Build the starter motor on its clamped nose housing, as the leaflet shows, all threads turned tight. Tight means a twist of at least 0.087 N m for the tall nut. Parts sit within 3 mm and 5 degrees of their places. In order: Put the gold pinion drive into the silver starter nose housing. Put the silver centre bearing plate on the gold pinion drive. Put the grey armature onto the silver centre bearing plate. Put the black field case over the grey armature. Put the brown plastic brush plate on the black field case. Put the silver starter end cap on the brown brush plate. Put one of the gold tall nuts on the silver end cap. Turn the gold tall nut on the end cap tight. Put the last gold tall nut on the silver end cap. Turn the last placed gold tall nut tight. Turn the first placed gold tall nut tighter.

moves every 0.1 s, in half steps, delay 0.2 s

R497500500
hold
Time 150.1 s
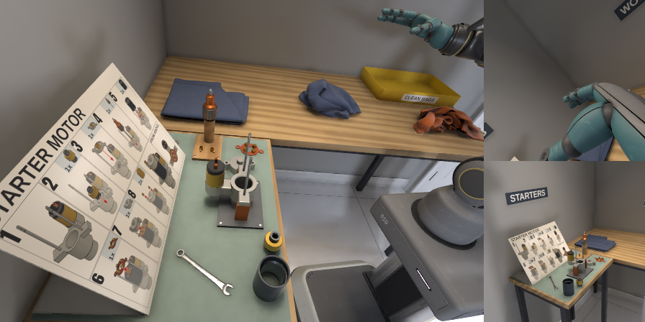C543 R585529400403500474474495596081t513490603i520589604m505590605e649524311

Ri501500500
Rm501500500
Ri502500500m502500500
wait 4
R494502500501500498500i500499500
R481512491508496491500t500506501i500491501m500494500
R459524480516490482500t500511501i500486501m500488500
R435540465525482471500t500512501i500487500m500488500
R417550455533478462500t500512500i500488500m500488500
R407558449537476458500t500511500i500488500m500488500
R403560448539476455500t500512500i500489500m500488500
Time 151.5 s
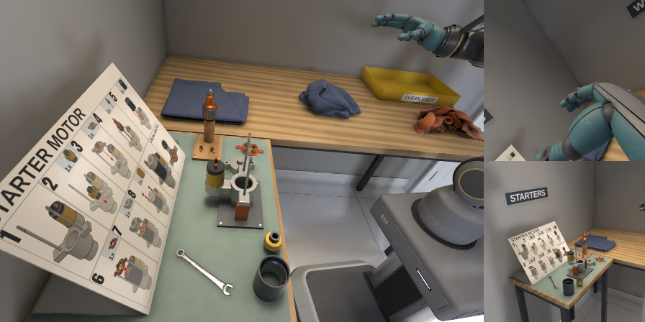C543 R577535396407516468466489593062t513501605i520574605m505578605e649523312

R401562446539474455500t500511500i500495500m500489500e483488520
R399562445541474456500t500504500i500496500m500495500e479488521
R399564445541474456500t500503500i500498500m500496500
R398562444541474456500
R401562444539476455500t501512498i500494499m500493498
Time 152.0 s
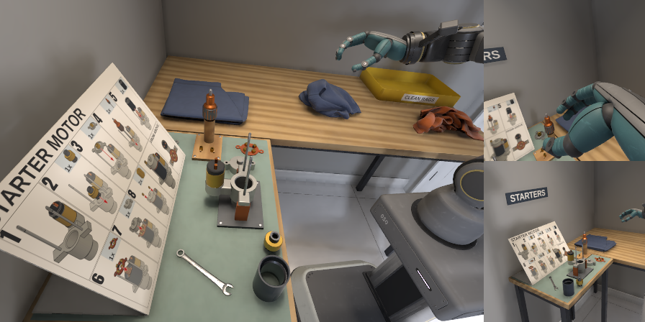C543 R557549385425554462444479580035t513515605i520563605m505563605e647521316

R399564442539476455500t500502500i500499500m500499500
R399564442539476455500i500501500m500501500
R401562444538476456500
R417552452531480464500
R436540464525484474500
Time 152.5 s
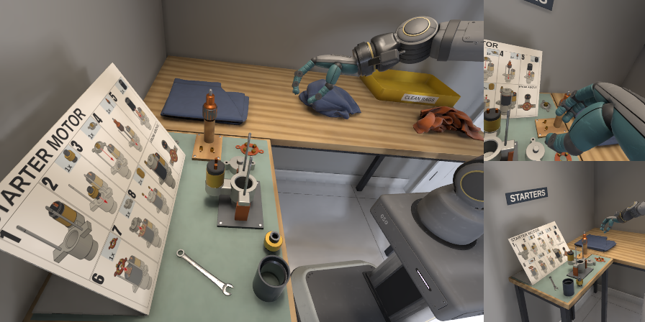C543 R535565372458587472422482560028t513519604i520559605m505560605e639518326

R450530473520486480500
R453526472518488482500
R443516459521484476500
R432502441529482469500
R447470436529486472500
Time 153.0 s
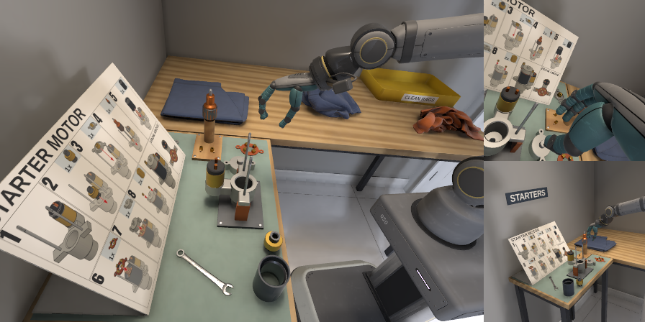C543 R520575362485598488411492544031t513518605i520561605m505561605e626518348

R477430441520492483500
R512410437
R533416425
R544446409
R550476396
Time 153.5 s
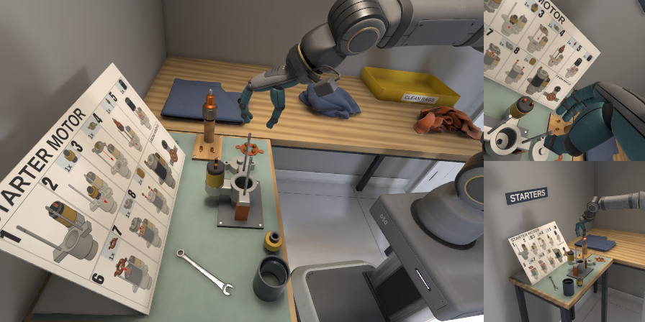C543 R514564348501600501407500536031t513518605i520561605m505561605e617520350

R548522404
R538566425
R525602450
R516618466
R512624474
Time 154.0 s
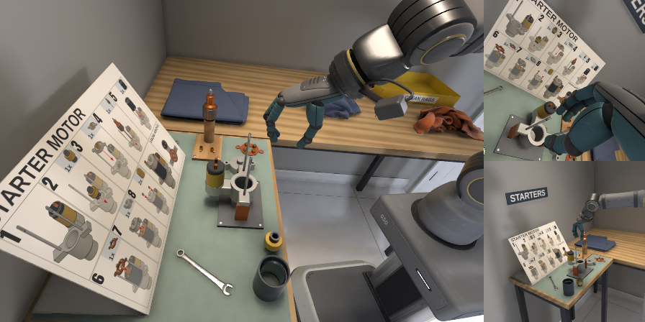C543 R524566327500600502407500536031t513518605i520561605m505561605e625517340

R512626476e466508524
R511624478
R510616479
R509598481
R507572485
